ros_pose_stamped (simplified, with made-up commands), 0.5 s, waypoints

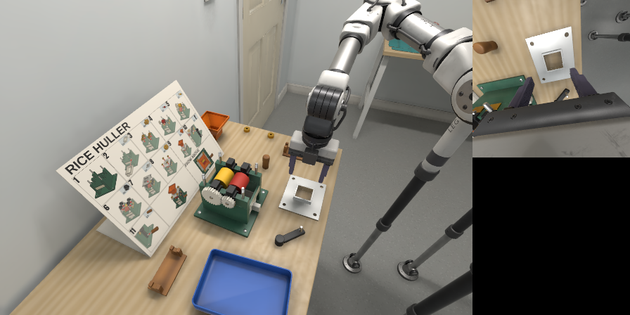R 530 -36 106, 0 1 -100, -95 32 0, 72. Base. Camera 669 437 614, 8 -71 -69, -100 -9 -2
pose: {position: {x: 0.5302, y: -0.0360, z: 0.1062}, orientation: {x: -0.584, y: 0.812, z: 0.002, w: 0.002}}
gripper: {position: 0.0718}
base: {forward: 0.0000, left: 0.0000, turn_left: 0.000}

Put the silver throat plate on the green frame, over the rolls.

pose: {position: {x: 0.5209, y: -0.0394, z: 0.0509}, orientation: {x: -0.584, y: 0.812, z: 0.002, w: 0.001}}
base: {forward: 0.0000, left: -0.0002, turn_left: 0.000}
